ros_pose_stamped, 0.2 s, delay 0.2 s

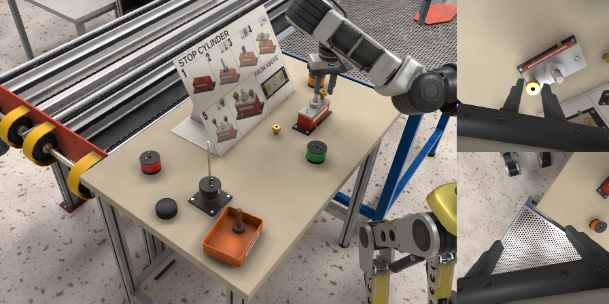R 402 -32 1092, 0 0 -100, 0 100 0, 110. L 391 292 890, 0 0 -100, 2 100 0, 32. Base. Camera -681 773 1699, 72 -12 -68, -17 -99 0
right_pose: {position: {x: 0.4018, y: -0.0321, z: 1.0924}, orientation: {x: 0.000, y: -1.000, z: 0.000, w: 0.000}}
right_gripper: {position: 0.1100}
left_pose: {position: {x: 0.3907, y: 0.2917, z: 0.8901}, orientation: {x: -0.008, y: -1.000, z: 0.000, w: 0.001}}
left_gripper: {position: 0.0319}
base: {forward: 0.0000, left: 0.0000, turn_left: 0.000}

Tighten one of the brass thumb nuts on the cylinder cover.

right_pose: {position: {x: 0.4019, y: -0.0321, z: 1.0921}, orientation: {x: 0.000, y: -1.000, z: 0.000, w: 0.000}}
left_pose: {position: {x: 0.3908, y: 0.2919, z: 0.8905}, orientation: {x: 0.427, y: -0.904, z: 0.000, w: 0.001}}
base: {forward: -0.0002, left: 0.0000, turn_left: 0.000}
